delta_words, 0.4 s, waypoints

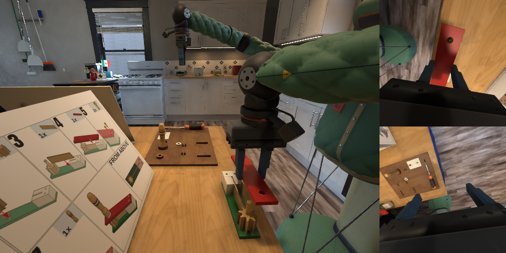R -37 -8 921, 0 100 0, 6 0 100, 110. L 135 232 327, 0 100 0, -100 0 -4, 41. Camera 327, 0 34 94, 100 1 0

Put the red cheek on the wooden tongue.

R right 0 tipaway 0 L left 22 down 7 near 1 tipaway 0 close 10
